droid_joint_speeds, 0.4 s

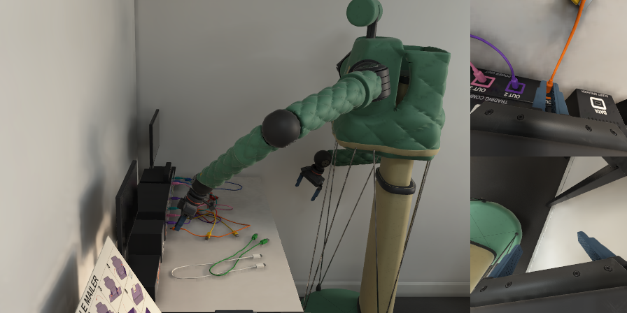R joints -48 9 -12 135 -17 -70 150, 247 -225 -5, 33 -15 -93, 68 -65 34, 110. L joints 77 55 -118 97 40 -44 83, 778 407 51, 45 8 -89, -17 99 0, 11. Torso joints 871. Base. Camera 413 2043 889, 9 -95 -31, -99 -11 4

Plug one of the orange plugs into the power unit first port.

[0.00, 0.00, 0.00, 0.00, 0.00, 0.00, 0.00, 0.00, 0.00, -0.07, -0.01, -0.14, 0.06, 0.07, -0.05, 1.00, -0.001, 0.000, 0.000, 0.000]
